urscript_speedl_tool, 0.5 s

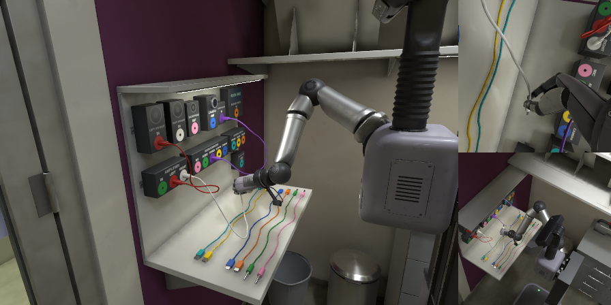R 22 436 911, -17 64 75, -98 -8 -16, 0, tips 13 30 104, 14 45 105, 6 37 55, -9 36 49. Base. Camera 534, -1 30 96, 100 4 0

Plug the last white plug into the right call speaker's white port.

speedl(in_tool([-0.039, 0.073, -0.115, -0.56, 0.37, -0.14]), a=5)
rq_move(255)
set_thumb([0.000, 0.000, 0.000])
set_index([0.000, 0.000, 0.000])
set_middle([0.000, 0.000, 0.000])
set_ring([0.000, 0.000, 0.000])
set_base([0.000, 0.000, 0.000])
